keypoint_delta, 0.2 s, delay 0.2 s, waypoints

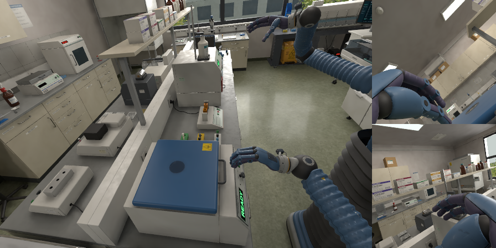R 343 222 1027, -88 45 -14, -29 -29 91, 116, tips 15 -27 139, 23 111 142, 6 111 142, -11 111 137. L 128 565 475, -87 48 15, 47 88 -7, 16, tips 15 -26 145, 23 -57 142, 6 -57 142, -10 -58 138. Camera 1769, -7 59 80, 99 12 0

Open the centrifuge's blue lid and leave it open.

R500500500501501500501500500 L500507502502503499498495500t500501500i500500500m500500500
